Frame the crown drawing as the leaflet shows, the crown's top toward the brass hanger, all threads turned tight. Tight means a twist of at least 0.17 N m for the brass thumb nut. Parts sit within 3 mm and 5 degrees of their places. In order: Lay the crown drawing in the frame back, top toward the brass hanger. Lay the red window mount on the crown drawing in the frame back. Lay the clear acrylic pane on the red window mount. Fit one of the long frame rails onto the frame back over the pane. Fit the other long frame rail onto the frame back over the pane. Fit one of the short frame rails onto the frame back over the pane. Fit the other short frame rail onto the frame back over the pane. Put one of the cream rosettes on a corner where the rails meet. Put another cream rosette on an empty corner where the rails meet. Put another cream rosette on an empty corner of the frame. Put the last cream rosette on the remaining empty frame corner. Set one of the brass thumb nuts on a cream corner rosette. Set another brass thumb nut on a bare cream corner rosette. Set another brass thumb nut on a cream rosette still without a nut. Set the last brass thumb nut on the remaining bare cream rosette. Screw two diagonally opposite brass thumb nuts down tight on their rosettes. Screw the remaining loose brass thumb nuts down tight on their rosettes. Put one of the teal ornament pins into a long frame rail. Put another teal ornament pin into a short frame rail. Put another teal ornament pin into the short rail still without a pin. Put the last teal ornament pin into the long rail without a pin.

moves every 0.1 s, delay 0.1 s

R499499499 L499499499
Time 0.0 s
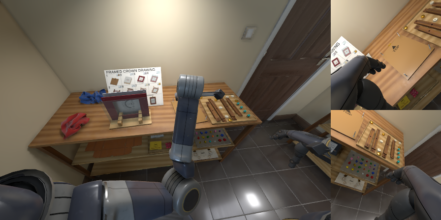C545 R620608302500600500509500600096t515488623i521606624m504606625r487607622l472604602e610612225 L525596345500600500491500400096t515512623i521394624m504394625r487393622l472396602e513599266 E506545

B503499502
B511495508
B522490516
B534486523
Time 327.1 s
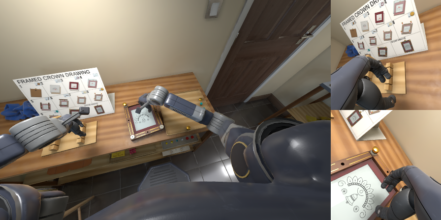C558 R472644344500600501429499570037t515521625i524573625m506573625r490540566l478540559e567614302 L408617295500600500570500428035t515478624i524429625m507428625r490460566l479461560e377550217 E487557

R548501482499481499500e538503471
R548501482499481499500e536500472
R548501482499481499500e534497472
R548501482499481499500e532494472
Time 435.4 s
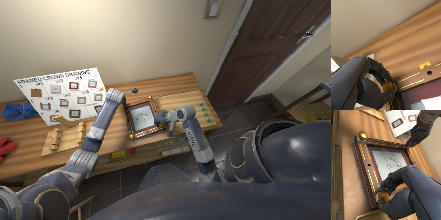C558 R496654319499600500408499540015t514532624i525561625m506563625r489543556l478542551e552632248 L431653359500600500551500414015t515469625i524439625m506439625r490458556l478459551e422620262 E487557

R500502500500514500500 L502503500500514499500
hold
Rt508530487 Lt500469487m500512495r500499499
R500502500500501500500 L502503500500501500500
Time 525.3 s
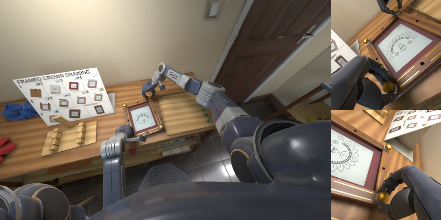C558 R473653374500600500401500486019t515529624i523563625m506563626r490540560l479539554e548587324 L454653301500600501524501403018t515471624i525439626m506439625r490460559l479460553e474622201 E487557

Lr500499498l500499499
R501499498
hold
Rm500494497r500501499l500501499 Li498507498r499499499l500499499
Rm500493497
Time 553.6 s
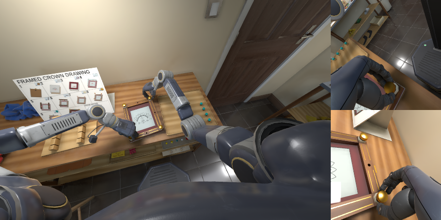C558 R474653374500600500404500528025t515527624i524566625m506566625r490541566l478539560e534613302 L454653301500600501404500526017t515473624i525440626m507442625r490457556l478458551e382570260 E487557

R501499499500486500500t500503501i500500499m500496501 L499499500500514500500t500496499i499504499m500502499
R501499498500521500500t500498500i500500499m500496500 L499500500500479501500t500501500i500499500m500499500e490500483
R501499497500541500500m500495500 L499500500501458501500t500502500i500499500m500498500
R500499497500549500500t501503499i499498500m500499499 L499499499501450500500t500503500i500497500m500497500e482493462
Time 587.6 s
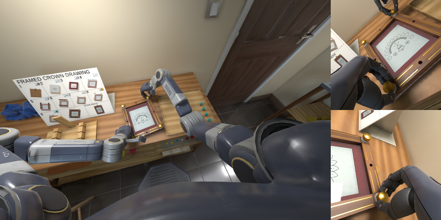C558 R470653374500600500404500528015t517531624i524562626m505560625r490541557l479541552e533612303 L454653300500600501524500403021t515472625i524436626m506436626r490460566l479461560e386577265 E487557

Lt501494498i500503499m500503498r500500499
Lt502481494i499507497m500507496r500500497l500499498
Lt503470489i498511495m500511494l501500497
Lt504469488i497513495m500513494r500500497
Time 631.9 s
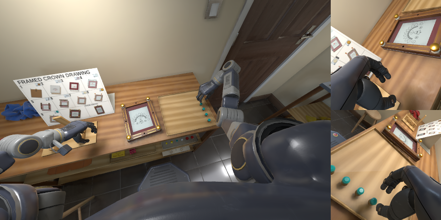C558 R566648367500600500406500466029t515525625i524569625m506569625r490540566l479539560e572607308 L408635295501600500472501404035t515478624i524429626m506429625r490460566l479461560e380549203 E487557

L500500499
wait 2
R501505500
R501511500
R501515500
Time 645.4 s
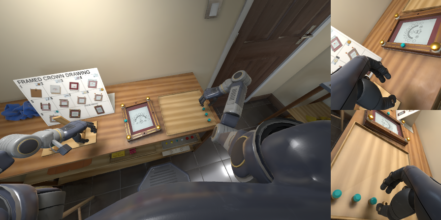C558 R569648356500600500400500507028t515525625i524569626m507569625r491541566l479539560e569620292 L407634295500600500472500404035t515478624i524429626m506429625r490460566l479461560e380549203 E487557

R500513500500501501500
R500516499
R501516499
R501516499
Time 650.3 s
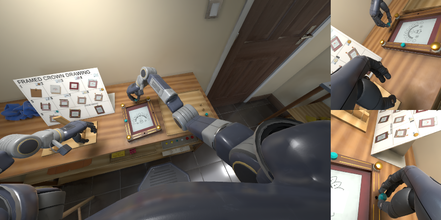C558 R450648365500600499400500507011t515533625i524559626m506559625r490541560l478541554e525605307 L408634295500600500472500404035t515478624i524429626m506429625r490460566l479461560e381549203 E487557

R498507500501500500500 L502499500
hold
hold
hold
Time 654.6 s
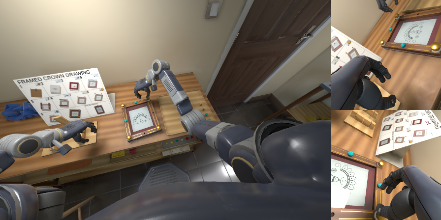C558 R469635361498600501400498500029t515524624i524569626m506569626r490540566l479540559e535611305 L408634295500600500472500404035t515478624i524429626m506429625r490460566l479461560e381549203 E487557

R548480490500495500500
R550487490500494500500
R552495489499493499500
R553501489499493499500
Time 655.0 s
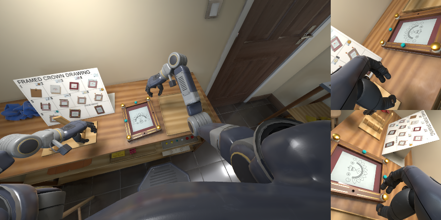C558 R489626357499600501400499493030t515524624i524569626m506569626r490540566l479540559e543614303 L408634295500600500472500404035t515478624i524429626m506429625r490460566l479461560e381549203 E487557

R553505489499494500500
R553507489499494500500e526506492
R552509490500494499500e534504492
R552511490500494499500e538502491
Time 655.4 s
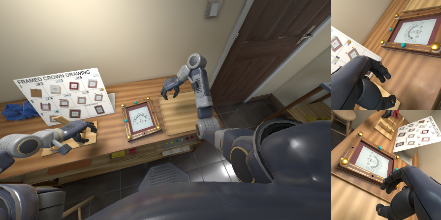C558 R509627354499600500401499485030t515524624i524569626m506569626r490540566l479539559e552618300 L407634295500600500472500404035t515478624i524429626m506429625r490460566l479461560e381549203 E487557

R552513490499494500500e538501490
R551513491499494500500e540498489
R550514492499495499500e540496488
R551514492500496500500e537494487
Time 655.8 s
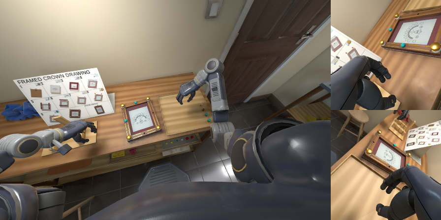C558 R534633350499600500403499475030t515524624i524569626m506569626r490540566l479540559e569619295 L407634295500600500472500404035t515478624i524429626m506429625r490460566l479461560e380549203 E487557

R551514493500496500500e533493486
R550515493500497500500e530492488
R547514494500497499500e529490489
R542513495500497499500e529487490
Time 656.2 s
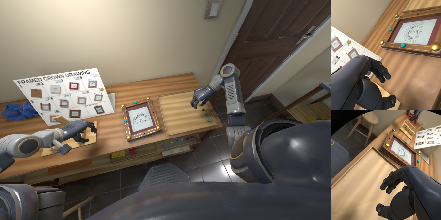C558 R553639347499600500405499470030t515524624i524569626m506569626r490540566l479540559e584616289 L407634295500600500472500404035t515478624i524429626m506429625r490460566l479461560e380549203 E487557

R534513495e525487492
R525513496500498500500e518490493
R513511498e511493497
R505509499e506496498
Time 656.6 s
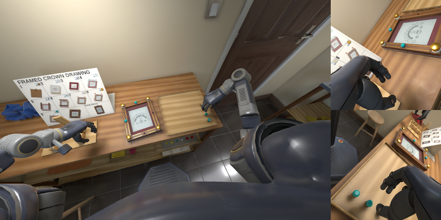C558 R570645346500600500406500466030t515524624i524569626m506569626r490540566l479539559e595611285 L407634296500600500472500404035t515478624i524429626m506429625r490460566l479461560e380549203 E487557

R501505499
hold
hold
hold
hold
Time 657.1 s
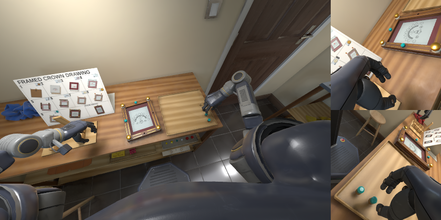C558 R572648346500600500406500466030t515524624i524569626m506569626r490540566l479539559e596610285 L407634296500600500472500404035t515478624i524429626m506429625r490460566l479461560e380549203 E487557

R499500499
R498500499
hold
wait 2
R500506499e503497500
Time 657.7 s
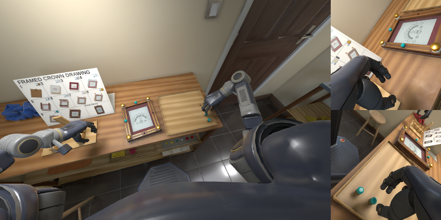C558 R571648346500600500406500466030t515524624i524569626m506569626r490540566l479539559e596610285 L407634296500600500472500404035t515478624i524429626m506429625r490460566l479461560e380549203 E487557

R500513499e505496499
R501516499e503499499
R501516499
R500515499
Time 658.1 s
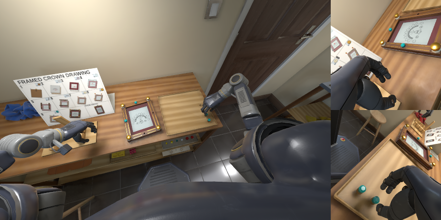C558 R571653346500600500406500466030t515524624i524569626m506569626r490540566l479539559e597610284 L407634296500600500472500404035t515478624i524429626m506429625r490460566l479461560e380549203 E487557

R500514499499500500500
R500511499
R500507499
R500503499
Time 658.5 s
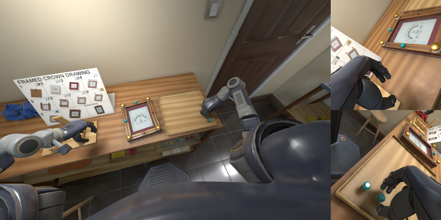C558 R571659346500600499406500466030t515524624i524569626m506569626r490540566l479539559e596611284 L407634296500600500472500404035t515478624i524429626m506429625r490460566l479461560e380549203 E487557

hold
hold
Rt500505500i500494500m500494500
hold
Ri500494500
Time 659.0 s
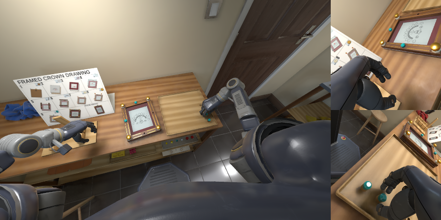C558 R571660345500600499406500466028t515525624i524568626m506568626r490540566l479539559e596611284 L407634296500600500472500404035t515478624i524429626m506429625r490460566l479461560e380549203 E487557

Rt500504500i500494499m500494499
Rt500504500i500494500m500494500
Ri500494500
Rt500504500i500495500m500495500
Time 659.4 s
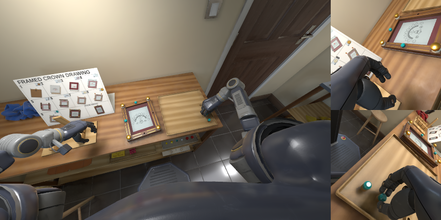C558 R571660345500600499406500466014t515531624i524560625m506560625r490540566l479539559e596611284 L407634296500600500472500404035t515478624i524429626m506429625r490460566l479461560e380549203 E487557

Rt500501500i500499500m500499500
Rt500506499i499498499m500498499r500500498l500500499
Rt501507498m500498498r500500497l500500497
Rt501508498i499496499m500496498
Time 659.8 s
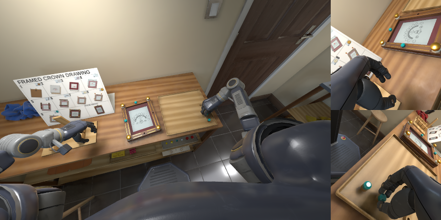C558 R571660346500600499406500466012t515531625i524558626m506558626r490540566l479540559e596611284 L407634296500600500472500404035t515478624i524429626m506429625r490460566l479461560e380549203 E487557

Rr500500497
Ri499495499r500500497l500500498
Rl500500498
hold
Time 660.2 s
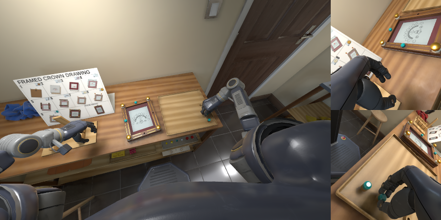C558 R571660346500600499406500466011t515532625i524558626m506558625r490540562l479540556e596611284 L407634296500600500472500404035t515478624i524429626m506429625r490460566l479461560e380549203 E487557

R500495499r500501498l500501498
R500485499
R494479497
R482479493e501501496
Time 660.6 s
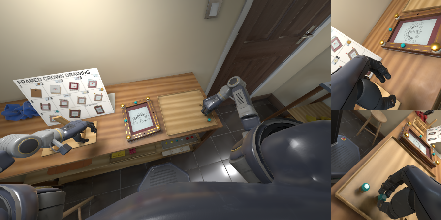C558 R571656345500600499406500466011t515532625i524557626m506558625r490541560l478541554e596611284 L407634295500600500472500404035t515478624i524429626m506429625r490460566l479461560e380549203 E487557

R469482488e502501493
R457486484e498505492
R450489482e491510493
R448491481e486513495
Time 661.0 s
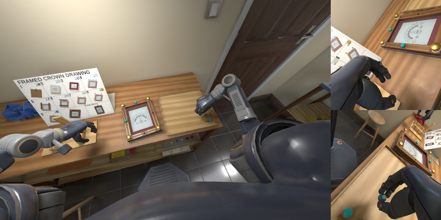C558 R559649341500600500406500466011t515532625i524557626m506558625r490541560l478541554e596612281 L407634296500600500472500404035t515478624i524429626m506429625r490460566l479461560e380549203 E487557

R449494481e484513497
R449497481e483512498
R449498482e483510500
R448499482e483509502
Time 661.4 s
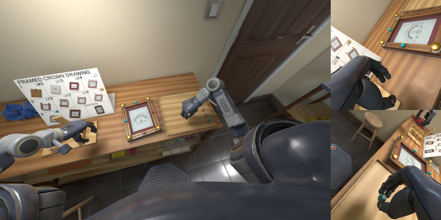C558 R533647332500600499406500466011t515532625i524557626m506558625r490541560l478541554e590617280 L407634296500600500472500404035t515478624i524429626m506429625r490460566l479461560e380549203 E487557

R448500481e483508504
R449500481e483507507
R449499481501500501500e483505509
R449499481e481504511
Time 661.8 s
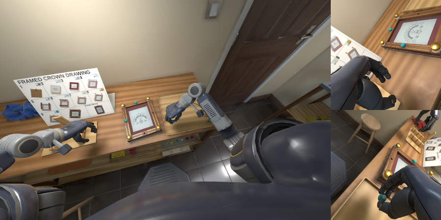C558 R511647323501600499406500466011t515532625i524557626m506558625r490541560l478541554e582620282 L407634296500600500472500404035t515478624i524429626m506429625r490460566l479461560e380549204 E487557

R449500481e477504512
R449501482
R450501483
R453501483
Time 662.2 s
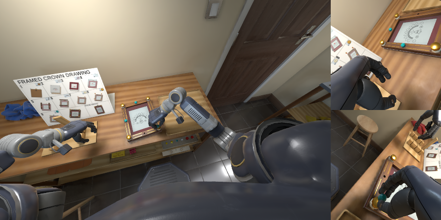C558 R491647316500600500406500465011t515532625i524557626m506558625r490541560l478541554e573622288 L407634296500600500472500404035t515478624i524429626m506429625r490460566l479461560e380549204 E487557

R460502485t499507498m500497499r499501499
R468504488
R479506493
R491508497
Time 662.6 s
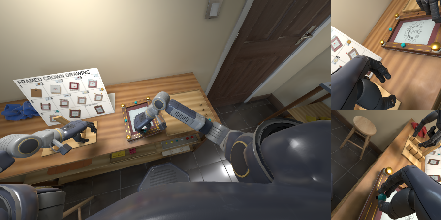C558 R471648309500600500406500465011t514532624i524557626m506558626r490542559l478541553e564620295 L408634296500600500472500404035t515478624i524429626m506429625r490460566l479461560e381549203 E487557

R499507499
hold
hold
hold
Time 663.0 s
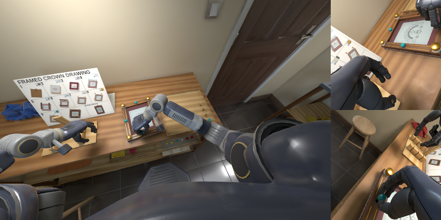C558 R470651308500600500406500466011t514532624i524557626m506558626r490542559l478541553e562621294 L407634296500600500472500404035t515478624i524429626m506429625r490460566l479461560e380549203 E487557

R501500499t501507499
hold
R502500500
R502500500
hold
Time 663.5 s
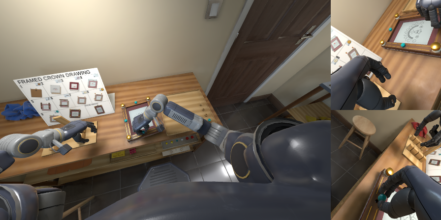C558 R470651308500600500406500466011t514532625i524557626m506558626r490542559l478541553e562621294 L407634296500600500472500404035t515478624i524429626m506429625r490460566l479461560e381549203 E487557

hold
R503502499
R504505499
R503505500t502507498
R501504500
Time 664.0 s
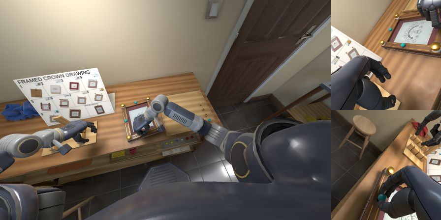C558 R471652308500600500406500466011t514532625i524557626m506558626r490542559l478541553e563622293 L408634296500600500472500404035t515478624i524429626m506429625r490460566l479461560e381549203 E487557

R501503500
R501503499
hold
hold
